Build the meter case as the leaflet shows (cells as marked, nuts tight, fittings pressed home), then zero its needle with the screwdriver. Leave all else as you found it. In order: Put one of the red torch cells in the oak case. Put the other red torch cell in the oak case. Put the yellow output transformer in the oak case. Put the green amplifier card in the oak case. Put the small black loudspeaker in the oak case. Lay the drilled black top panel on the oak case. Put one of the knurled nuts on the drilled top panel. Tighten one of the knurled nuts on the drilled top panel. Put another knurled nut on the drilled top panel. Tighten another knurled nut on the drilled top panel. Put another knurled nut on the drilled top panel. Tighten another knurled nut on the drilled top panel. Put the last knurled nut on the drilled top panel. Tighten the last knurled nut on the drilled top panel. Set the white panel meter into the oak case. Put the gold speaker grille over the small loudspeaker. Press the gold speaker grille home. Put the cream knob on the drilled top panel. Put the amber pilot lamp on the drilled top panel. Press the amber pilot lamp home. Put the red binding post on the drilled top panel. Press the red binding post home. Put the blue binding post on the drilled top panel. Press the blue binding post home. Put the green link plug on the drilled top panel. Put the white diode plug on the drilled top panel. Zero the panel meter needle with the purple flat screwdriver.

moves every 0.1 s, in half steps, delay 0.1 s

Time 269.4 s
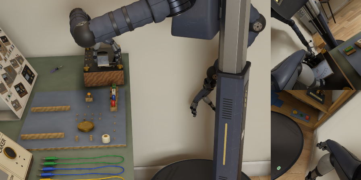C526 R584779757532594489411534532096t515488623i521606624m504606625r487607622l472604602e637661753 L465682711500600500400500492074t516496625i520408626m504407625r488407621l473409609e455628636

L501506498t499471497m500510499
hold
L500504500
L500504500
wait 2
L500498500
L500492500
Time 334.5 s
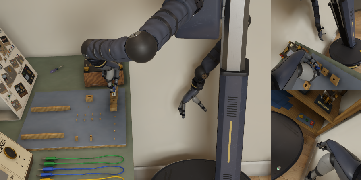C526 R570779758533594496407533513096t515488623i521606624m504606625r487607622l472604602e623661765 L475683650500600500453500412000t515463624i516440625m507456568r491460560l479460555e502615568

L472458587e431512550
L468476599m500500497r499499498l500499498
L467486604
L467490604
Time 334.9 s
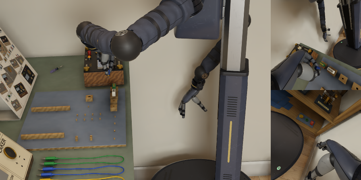C526 R570779758533594496407534513096t515488623i521606624m504606625r487607622l472604602e623661765 L469675666500600500453500412000t515463624i516440625m507456565r491460558l479460553e490618577

L468488602t502485495m500499498r500499499l500499499
L468490602
L469490605e445504589
L469490605r500498499
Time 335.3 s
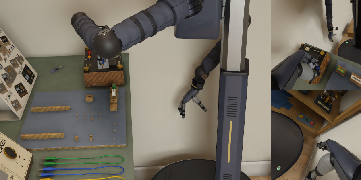C526 R570779758533594496407534513096t515488623i521606624m504606625r487607622l472604602e623661765 L462673689501600500453500412000t516463624i516440625m507456563r490459556l478459552e475622596

L468490602
L468490602
L468490602
L468490602e479492605
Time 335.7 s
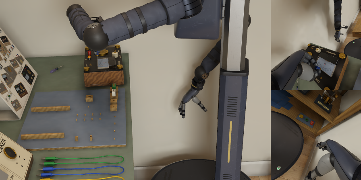C526 R570779758533594496407534513096t515488623i521606624m504606625r487607622l472604602e623661765 L455670714501600499453500412001t516463624i516440625m507455562r490457556l478459551e465623623

L467488604e485486607
L467490604e493488613
L470496601e503492614
L474514586e512500598
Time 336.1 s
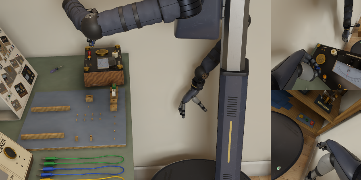C526 R570779758533594496407534513096t515488623i521606624m504606625r487607622l472604602e623661765 L448668736501600499453500412001t516463624i516440625m507455562r490457556l478459551e463620647

L480534568e518510585
L488544539e515516552
L495542513
L496528499
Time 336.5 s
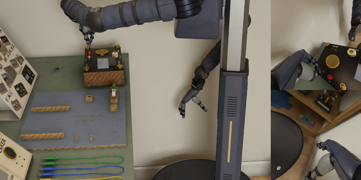C526 R570779758533594496407534513096t515488623i521606624m504606625r487607622l472604602e623661765 L444674749501600499453500412001t516463624i516440625m507455562r490457556l478459551e466622660

hold
hold
hold
L501504498
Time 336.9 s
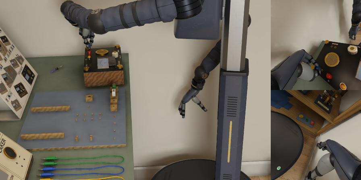C526 R570779758533594496407534513096t515488623i521606624m504606625r487607622l472604602e623661765 L444678749500600500453500412001t516463624i516440625m507455562r490457556l478459551e466623660

L502510497
L501510498499500502500
L500506500
L500504500
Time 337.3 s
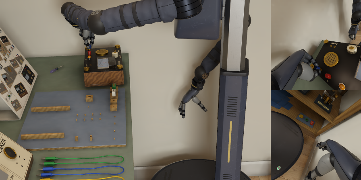C526 R570779758533594496407534513096t515488623i521606624m504606625r487607622l472604602e623661765 L444679748500600499453499412001t516463624i516440625m507455562r490457556l478459551e466624660

L500506500
L500506500
hold
hold
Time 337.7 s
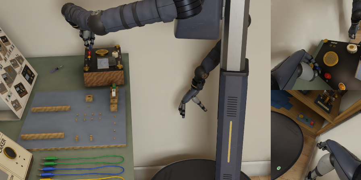C526 R570779758533594496407534513096t515488623i521606624m504606625r487607622l472604602e623661765 L444680749499600499453499412001t516463624i516440625m507455562r490457556l478459551e467625660

hold
L501504498
L501508498
L500512500
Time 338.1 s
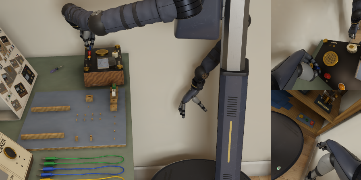C526 R570779758533594496407534513096t515488623i521606624m504606625r487607622l472604602e623661765 L444681748499600499453499412001t516463624i516440625m507455562r490457556l478459551e467625660

L500510500
L500506500
hold
hold
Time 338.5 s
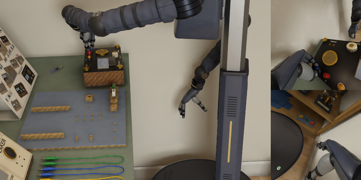C526 R570779758533594496407534513096t515488623i521606624m504606625r487607622l472604602e623661765 L444683749499600499453499412001t516463624i516440625m507455562r490457556l478459551e467626660

hold
Lt501492498i501508498
Lt500499500i500501500
Lt500501500i500498500
Lt500503500i500497500
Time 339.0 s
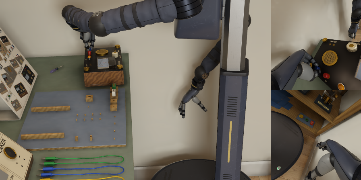C526 R570779758533594496407534513096t515488623i521606624m504606625r487607622l472604602e623661765 L444683749499600499453499412002t515465624i516440625m507455562r490457556l478459551e467626661

hold
hold
Lt500503500m500501503r500501502l500501502
Li499500500m500501506r500503503l500501504
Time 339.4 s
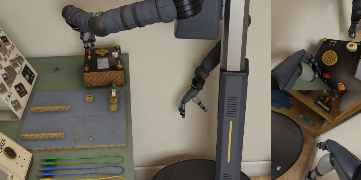C526 R570779758533594496407534513096t515488623i521606624m504606625r487607622l472604602e623661765 L444683749499600499453499412006t515467624i516437625m507455562r490457556l478459551e467626661

Lr500502506l500501503
Li499500500m500500504r500501504l501501505
L500492500t500501500r500500503l501501504
L500478500m500500502r500500502l501501504
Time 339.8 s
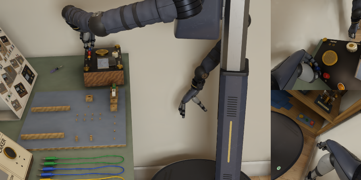C526 R570779758533594496407534513096t515488623i521606624m504606625r487607622l472604602e623661765 L444683749499600499453499412008t515469624i515437625m507457568r490459561l478460556e467626661

L500474500m500500502r500500502l500500502
Lm500500502r500500502l500500502
L500496500m500500502r500500502l500500501
Lm500500502r500500502
